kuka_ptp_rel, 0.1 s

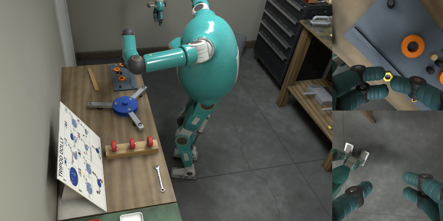R joints 70 97 -41 131 -69 96 -62, 307 -310 210, 0 0 -100, 47 -88 0, 40, tips 0 -29 145, 12 28 146, -12 28 146. L joints 83 50 -67 108 -92 92 50, 415 109 84, -2 0 -100, 90 -43 -2, 3, tips 0 12 129, 12 -11 131, -12 -6 130. Torso joints 482. Base. Camera 47 1694 1187, 6 -75 -66, -99 -13 5

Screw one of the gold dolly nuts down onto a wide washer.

R: GRIP(39.3)
L: PTP_REL {A1 -1.61, A2 4.09, A3 0.84, A4 2.37, A5 0.23, A6 -0.45, A7 6.68}
L: GRIP(0.0)
